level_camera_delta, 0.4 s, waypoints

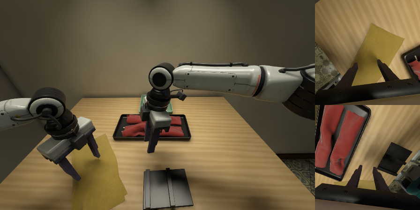R -31 370 287, -18 98 -6, 32 0 -95, 41. L -249 414 233, 1 100 -1, 37 0 93, 75. Base. Head 0 34. Camera 452, 0 57 82, 100 0 0

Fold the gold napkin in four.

R465504499500494500500 L490496496499477498491 B500500500 E500501
